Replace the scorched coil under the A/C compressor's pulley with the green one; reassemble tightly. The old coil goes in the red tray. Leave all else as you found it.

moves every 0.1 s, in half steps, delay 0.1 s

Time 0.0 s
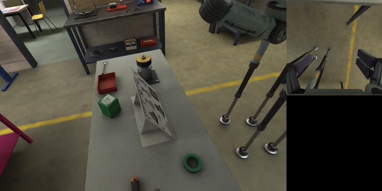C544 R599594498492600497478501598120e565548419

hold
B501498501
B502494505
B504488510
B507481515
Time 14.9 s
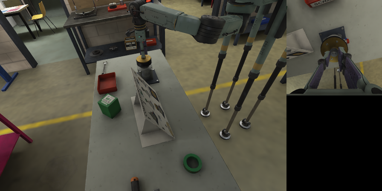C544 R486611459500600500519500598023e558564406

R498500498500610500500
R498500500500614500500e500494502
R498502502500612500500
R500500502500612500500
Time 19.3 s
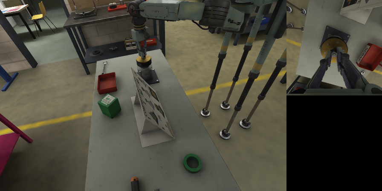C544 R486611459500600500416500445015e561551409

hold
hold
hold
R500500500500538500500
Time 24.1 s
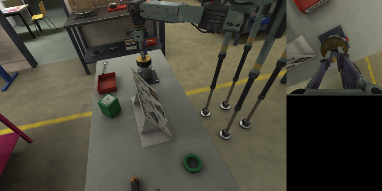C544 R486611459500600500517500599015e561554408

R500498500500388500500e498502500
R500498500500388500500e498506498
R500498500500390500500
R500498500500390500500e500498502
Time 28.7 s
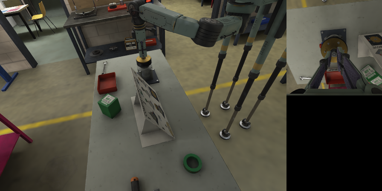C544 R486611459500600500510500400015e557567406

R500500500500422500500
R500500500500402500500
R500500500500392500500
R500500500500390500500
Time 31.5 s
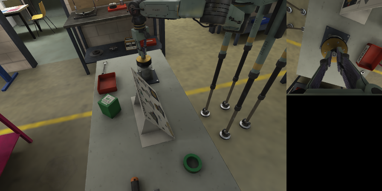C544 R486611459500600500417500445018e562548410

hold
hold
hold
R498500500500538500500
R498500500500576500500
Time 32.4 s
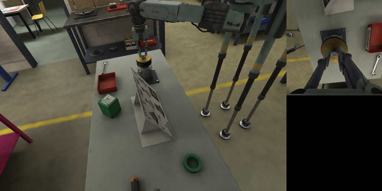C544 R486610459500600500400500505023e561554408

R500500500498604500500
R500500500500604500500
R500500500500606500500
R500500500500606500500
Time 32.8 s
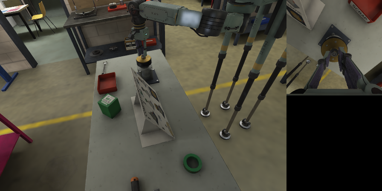C544 R486610459500600500432500574023e559558407

R500500500500606500500
R500502500500604500500
R500502500500604500500
R500500500500604500500
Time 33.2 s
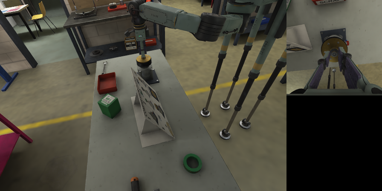C544 R486610459500600500505500600023e558563406

R500500500500608500500e492520501
R500500500500608500500
R500500500500606500500e502492500
R500500502500604500500
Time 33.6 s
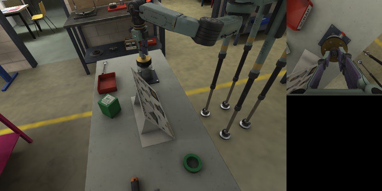C544 R486611458500600500580500560023e557566406

R500500500500606500500
R500500500500606500500
R500500500500598500500e500500500
R500500502500586500487e504482503
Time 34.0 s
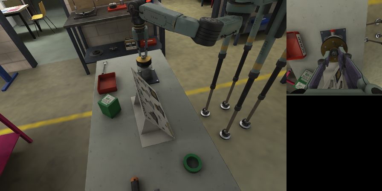C544 R486610458500600500600500497023e557567406

R500500500500552500500
R500500498500514500500
R500500500500478500500
R500500500500450500500
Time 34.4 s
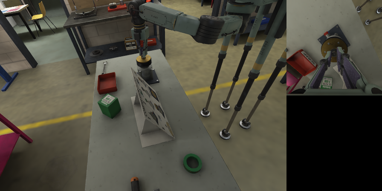C544 R485610459500600500591500458015e558565406

R500498500500422500500
R500498500500400500500
R500498500500392500500
R502498500500390500500
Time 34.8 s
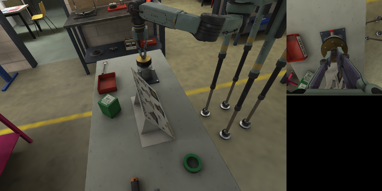C544 R485610459500600500599500511014e558562407

R502498500500390500500
R502496500500390500500
R500496500500390500500
R500496500500390500500
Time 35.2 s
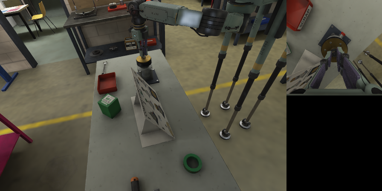C544 R485610458500600500559500581014e560557407

R500496500500388500500e502492502
R500496500500388500500e500500500
R500494502500390500500e500496502
R500494502500388500500e498502500
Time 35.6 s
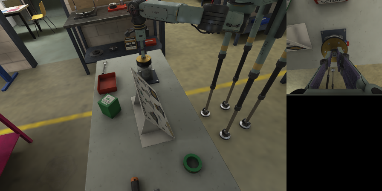C544 R486610458500600500472500596014e560554408

R500494502500388500500
R500500500500394500500e503486505
R500502500500422500500e500502500
R500500500500456500500e495520495
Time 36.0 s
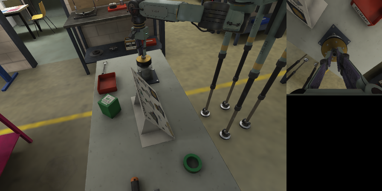C544 R486610459500600500416500554014e561552408

R500500500500480500500
hold
hold
hold
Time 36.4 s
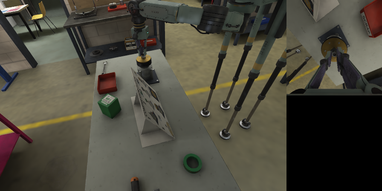C544 R486610459500600500407500536014e560555408

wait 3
R502488498500502500500
R509480497500506500500
R526486492500514500500
R545504485500522500500
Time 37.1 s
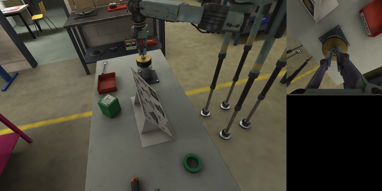C544 R486607458500600500407500538014e561554408

R563522476500528500500
R573532474500528498500
R565530478500524498500
R549526484500518498500
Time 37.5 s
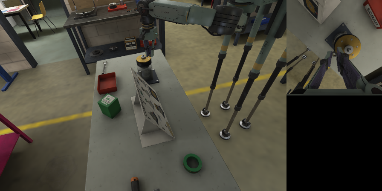C544 R499611454499600500416500554014e571555399

R543526485500516498500e533522473
R545532483500518498500
R554546481500524500500
R560564480500530500500
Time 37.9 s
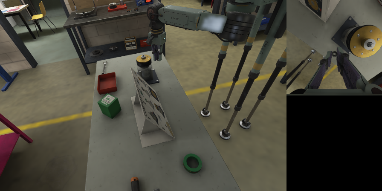C544 R509617450500600500424500565014e579560393

R556580481500534500500
R545588483500534498500
R532592489500532498500
R521590493500530500500
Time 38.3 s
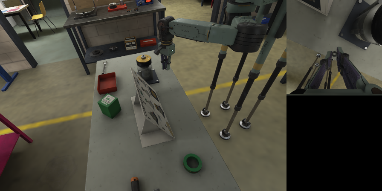C544 R521633446500600500442500581014e588569387

R513576496500524500500
R504558499500518500500
R500534500
R500522500500504502500
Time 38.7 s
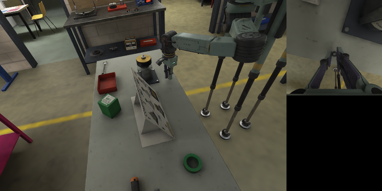C544 R524650445500600500458500591014e590577385

R500516500
R500514500500500500500
hold
R500504500
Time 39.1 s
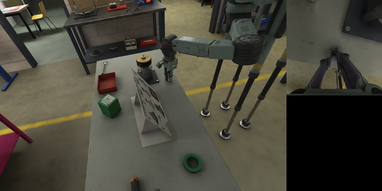C544 R524654445500600500459500591014e590579385

hold
hold
R500502500500500500510
R500498500500500500515
hold
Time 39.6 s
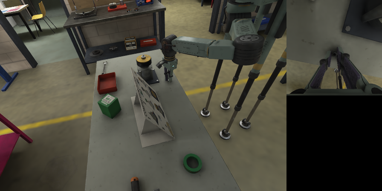C544 R524654445500600500459500591022e590579385

hold
hold
R500496500
R500478500500500502500e504496499
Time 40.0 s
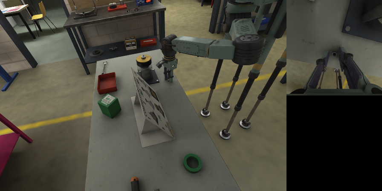C544 R524653445500600500459500591029e590579385

R498454500499502506513
R496430501496508511500
R494408501495512517500
R487398504494512521500
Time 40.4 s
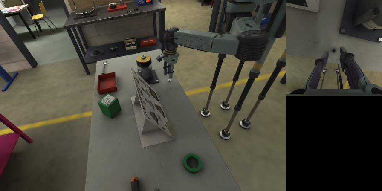C544 R523642446493600498463499593037e592575384

R477394506494514523500
R463398512494514523500
R451404516494514525500
R439420522494514525500
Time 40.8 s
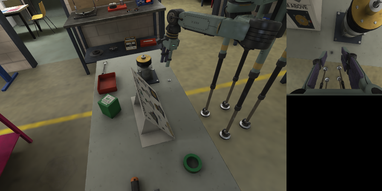C544 R517620447476597495472498596042e596564385

R435440524494514521500
R442464521495510515500
R451478516498506512500e470502511
R444484519498506514500
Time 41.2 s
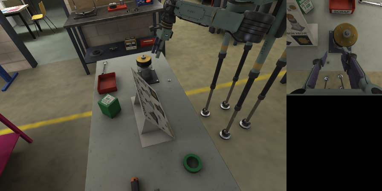C544 R505608452462593494481498598042e589559389

R435484524495508515500
R429488526495510517500
R431496525495512519500
R453512516497510516500
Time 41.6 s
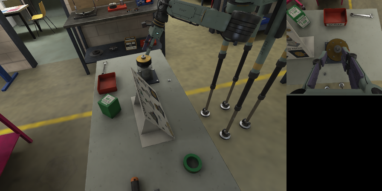C544 R491605457452588495488499599042e581559392

R476526508498506510500
R491534503
R498534502
R500522498
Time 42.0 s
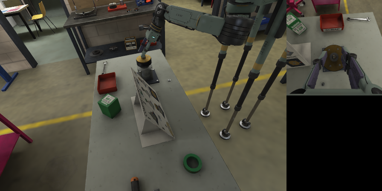C544 R486612459447584495491500600042e577563393

hold
R502500500
R502500502500500500460
R500500500500500500460
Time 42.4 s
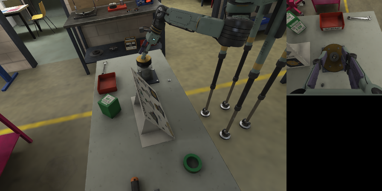C544 R486613459446584495491500600042e577563393

R500500500500500500460
R500500500500500500461
R500500500
hold
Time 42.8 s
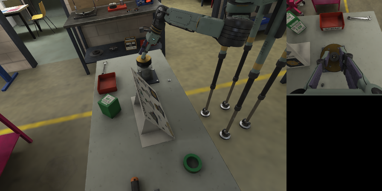C544 R486613459446584495491500600028e577563393

hold
hold
hold
hold
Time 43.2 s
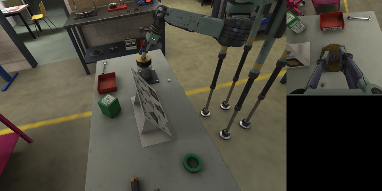C544 R486613459446584495491500600028e577563393

R500482500
R500462500
R502446502
R503446507500502502500
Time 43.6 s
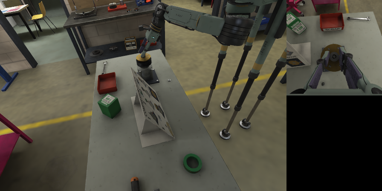C544 R486609459447585495492500600028e577562393

R514454527500506502500
R527472547500508502500
R537494569500510500500
R537514579500512500500
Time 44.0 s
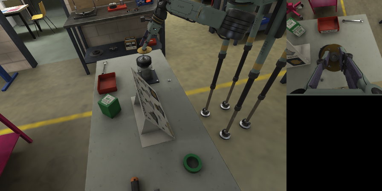C544 R489601466446584497496500600028e577558395

R532516572500510500500
R529514558500508500500
R528514551502508500500
R526520551502508500500
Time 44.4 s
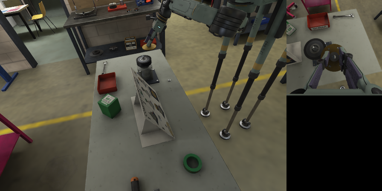C544 R496605480446584501503501600028e571556399

R528540560500510498500
R533560568500514498500
R530578562500516500500
R526592549500516500500
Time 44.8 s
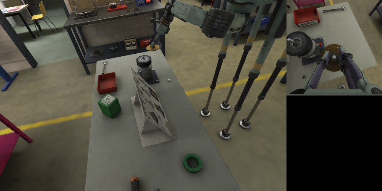C544 R502615494446584506512500599028e564558403

R519600534500514500500
R512604522502514500500
R508596512500512500500
R505580505500510498500
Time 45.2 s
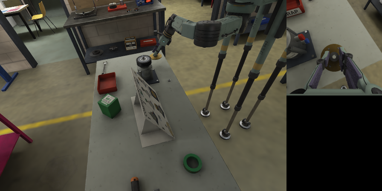C544 R506637500447584512522500598028e557568406

R502558502500508498500
R500538500500504500500
R500524498
R500516498
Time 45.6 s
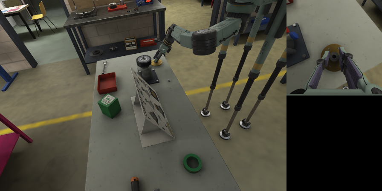C544 R506649501448584514526500596028e555577406

R500508498
hold
hold
R500502500500500500510
R500500500500500500515
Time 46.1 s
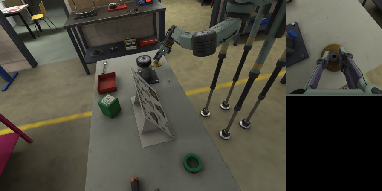C544 R506650501448584514526500596028e555578406

R500498500
hold
hold
R500496500
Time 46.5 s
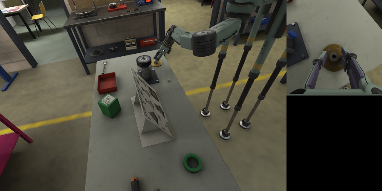C544 R506650501448584514526500596043e555578406

R500478500500500498500
R500454498499498496540
R499428496498494489540e505442505
R497408493499490484540
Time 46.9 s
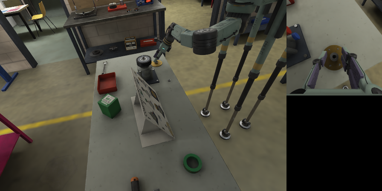C544 R506645501449585514526500597043e556575405

R492396485499488480540
R488394476498486477540
R480400460496484475540
R473414445498484473536
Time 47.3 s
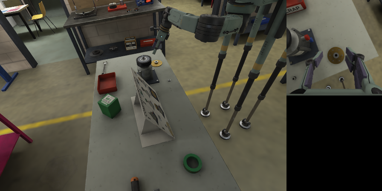C544 R505624497460591509517498598072e558561407

R467434432498486475500
R465456429497488479500
R470478440498490486500
R472488449498492489500
